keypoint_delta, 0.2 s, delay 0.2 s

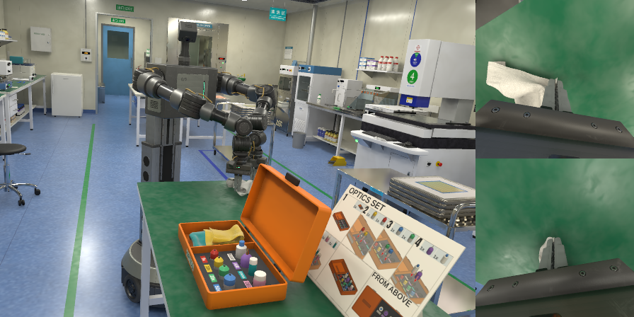R 46 560 1662, 0 100 0, -99 0 16, 2. L 124 561 1808, 0 100 0, 95 0 -31, 3. Base. Camera 607, 2 25 97, 100 -9 0

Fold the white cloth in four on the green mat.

R492446515494501505502501498 L517449507501500495497500509 B500500500
